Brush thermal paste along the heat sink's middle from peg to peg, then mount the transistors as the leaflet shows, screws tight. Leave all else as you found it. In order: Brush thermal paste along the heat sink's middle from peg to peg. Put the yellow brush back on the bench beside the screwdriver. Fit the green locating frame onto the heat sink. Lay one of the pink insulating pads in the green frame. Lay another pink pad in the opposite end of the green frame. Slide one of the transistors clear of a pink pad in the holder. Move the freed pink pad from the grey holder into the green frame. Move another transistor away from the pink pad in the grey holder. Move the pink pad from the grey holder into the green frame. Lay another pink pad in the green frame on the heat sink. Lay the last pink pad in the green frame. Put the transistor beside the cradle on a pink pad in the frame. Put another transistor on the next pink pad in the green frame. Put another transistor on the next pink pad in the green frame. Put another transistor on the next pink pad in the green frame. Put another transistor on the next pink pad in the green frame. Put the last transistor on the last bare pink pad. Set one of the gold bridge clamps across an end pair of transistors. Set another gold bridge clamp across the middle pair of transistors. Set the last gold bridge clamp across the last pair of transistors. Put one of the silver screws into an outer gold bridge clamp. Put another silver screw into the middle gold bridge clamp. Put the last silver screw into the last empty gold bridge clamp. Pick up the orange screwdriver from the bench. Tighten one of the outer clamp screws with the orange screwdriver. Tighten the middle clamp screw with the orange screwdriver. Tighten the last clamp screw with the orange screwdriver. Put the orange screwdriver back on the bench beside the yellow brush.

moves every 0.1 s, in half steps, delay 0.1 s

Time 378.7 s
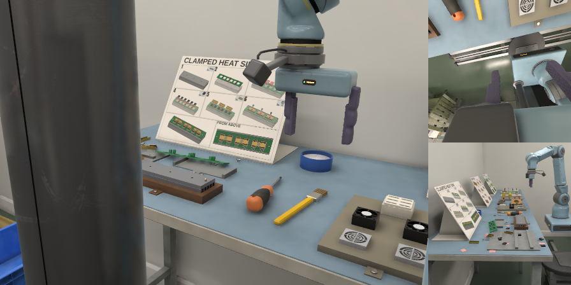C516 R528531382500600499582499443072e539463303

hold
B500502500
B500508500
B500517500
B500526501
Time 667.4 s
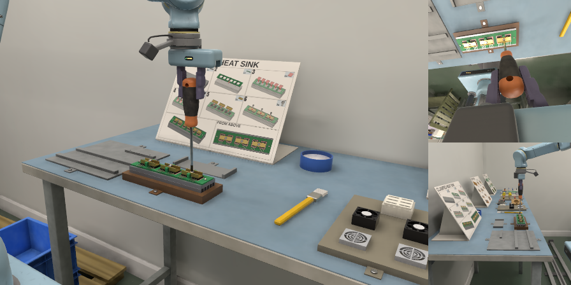C516 R483528439500600500595500468031e417464393

R500500490498406500500
R500500486500406498500
R502500488500406498500
R508500488500406500500
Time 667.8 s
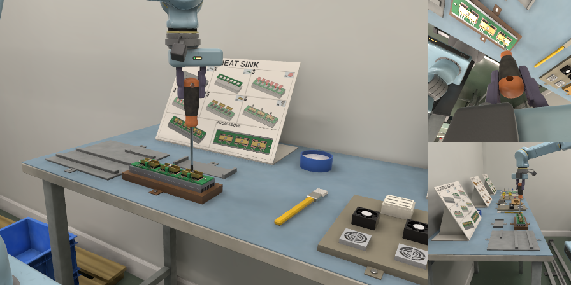C516 R483528437500600500593500537031e416464391

R508500494498406500500
R512498490500404500500
R512498492500402500500
R512500494500406500500e516502490
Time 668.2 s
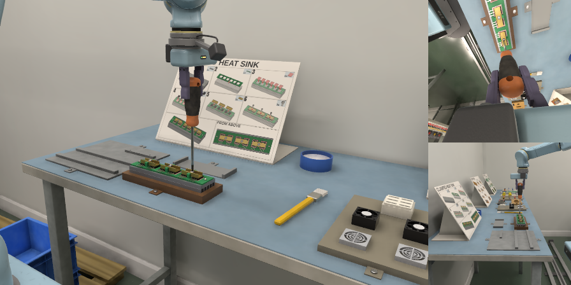C516 R486527435500600500544500590031e418464390

R508506498500436500500
R504510498500478500500
R496510500500528500500
R490508504498574500500
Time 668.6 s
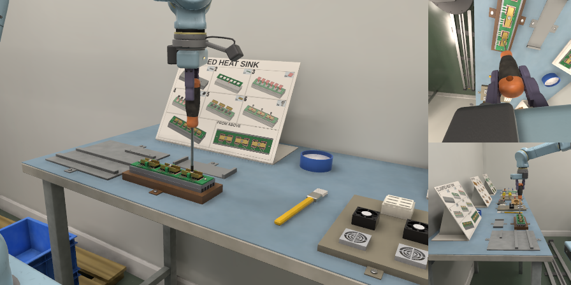C516 R486528435499600501526499597031e419464389

R488508506498594500500
R488506510498598500500
R488506508500596500500
R490506510500596500500
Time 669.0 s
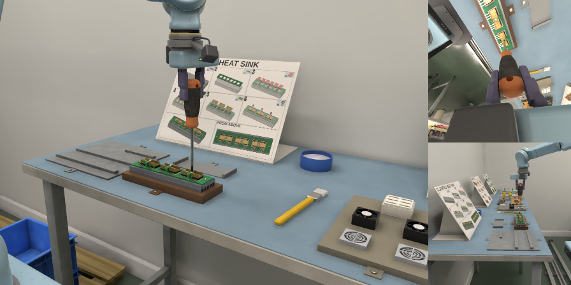C516 R484528436500600500583499556031e417464391

R494506512500598502500
R496506514500598502500
R500506514500596502500
R502506514500596502500
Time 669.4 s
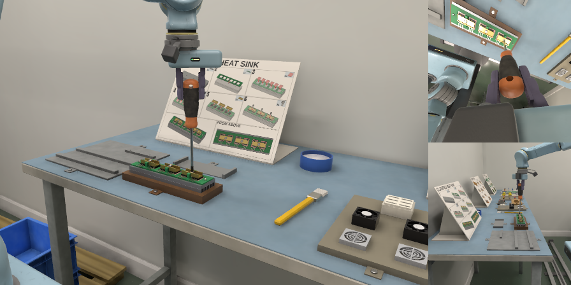C516 R483528439501600500599499488031e416464392

R504506516500598502500
R506506512502600502500
R510506510502600502500
R512506510502602502500
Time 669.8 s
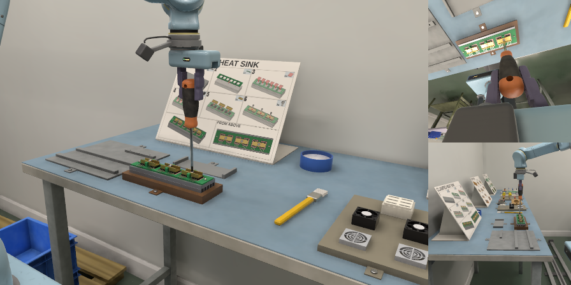C516 R484528441500600500566500425031e418464395

R512506506502602502500
R512506506502602500500
R512506502502604500500
R516508504500604502500
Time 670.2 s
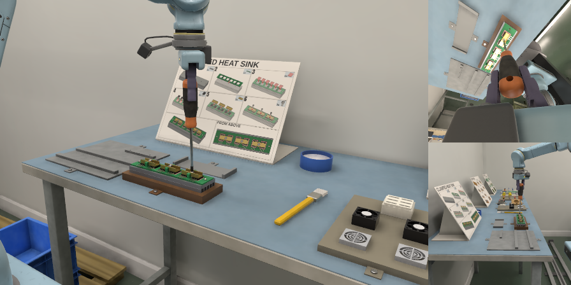C516 R487528443501600500495500400031e419465397

R516506498502606502500
R514506494502606500500e508504502
R514506492502604500500
R512506490502604500500
